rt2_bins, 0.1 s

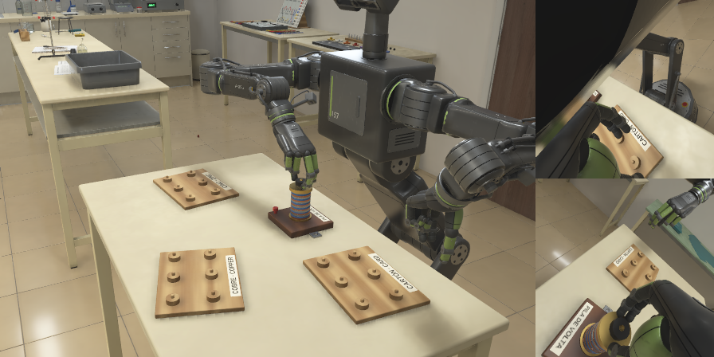R 304 114 118, 1 0 -100, -7 100 0, 34, tips 16 22 125, 24 71 125, 7 72 125, -10 42 57, -22 41 52. L 266 517 136, 0 0 -100, 35 94 0, 55, tips 15 -12 124, 24 -81 125, 7 -82 126, -9 -40 66, -21 -39 59. Base. Camera 907 1089 605, -43 -81 -39, -89 46 0

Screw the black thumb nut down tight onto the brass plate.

0 128 128 128 128 128 156 199 128 127 128 129 130 128 128 128 128 128 128 128 128 128 128 128 128 128 128 128 128 108 128 128 128 128 128 128 128 128 128 128 128 128 128 128 128 128 128 128
